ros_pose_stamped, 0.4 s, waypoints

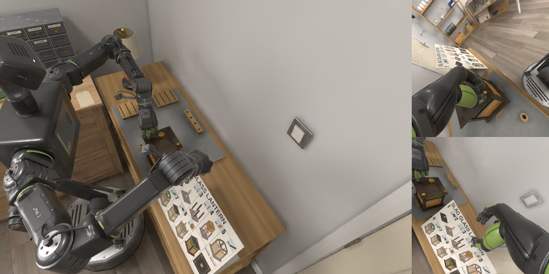R 522 -262 433, 0 1 -100, 65 76 1, 41, tips 15 19 124, 24 75 126, 6 75 125, -10 41 66, -22 39 59. L 366 95 212, 1 0 -100, -9 100 0, 4, tips 15 -37 124, 23 -56 125, 6 -56 125, -9 -40 65, -21 -39 59. Base. Camera 443 -654 1130, 17 60 -78, 98 -17 8
right_pose: {position: {x: 0.5219, y: -0.2617, z: 0.4328}, orientation: {x: -0.345, y: -0.939, z: -0.004, w: 0.003}}
right_gripper: {position: 0.0410}
right_thumb: {thumb_x: 0.0150, thumb_y: 0.0187, thumb_z: 0.1243}
right_index: {index_x: 0.0241, index_y: 0.0747, index_z: 0.1256}
right_middle: {middle_x: 0.0062, middle_y: 0.0748, middle_z: 0.1251}
right_ring: {ring_x: -0.0098, ring_y: 0.0407, ring_z: 0.0655}
right_little: {little_x: -0.0217, little_y: 0.0392, little_z: 0.0592}
left_pose: {position: {x: 0.3664, y: 0.0954, z: 0.2116}, orientation: {x: -0.046, y: 0.999, z: 0.001, w: 0.003}}
left_gripper: {position: 0.0042}
left_thumb: {thumb_x: 0.0145, thumb_y: -0.0372, thumb_z: 0.1239}
left_index: {index_x: 0.0233, index_y: -0.0564, index_z: 0.1246}
left_middle: {middle_x: 0.0064, middle_y: -0.0564, middle_z: 0.1247}
left_ring: {ring_x: -0.0095, ring_y: -0.0404, ring_z: 0.0646}
left_little: {little_x: -0.0212, little_y: -0.0392, little_z: 0.0585}
base: {forward: 0.0000, left: 0.0000, turn_left: 0.000}

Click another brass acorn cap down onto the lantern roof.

right_pose: {position: {x: 0.5227, y: -0.2616, z: 0.4325}, orientation: {x: -0.345, y: -0.939, z: -0.004, w: 0.003}}
right_gripper: {position: 0.0414}
right_thumb: {thumb_x: 0.0145, thumb_y: 0.0189, thumb_z: 0.1243}
right_index: {index_x: 0.0242, index_y: 0.0754, index_z: 0.1256}
right_ring: {ring_x: -0.0098, ring_y: 0.0407, ring_z: 0.0656}
right_little: {little_x: -0.0211, little_y: 0.0393, little_z: 0.0584}
left_pose: {position: {x: 0.3663, y: 0.0962, z: 0.2096}, orientation: {x: -0.046, y: 0.999, z: 0.002, w: 0.002}}
left_gripper: {position: 0.0000}
left_thumb: {thumb_x: 0.0148, thumb_y: -0.0386, thumb_z: 0.1234}
left_index: {index_x: 0.0226, index_y: -0.0546, index_z: 0.1239}
left_middle: {middle_x: 0.0065, middle_y: -0.0555, middle_z: 0.1242}
left_ring: {ring_x: -0.0094, ring_y: -0.0403, ring_z: 0.0627}
left_little: {little_x: -0.0211, little_y: -0.0392, little_z: 0.0562}
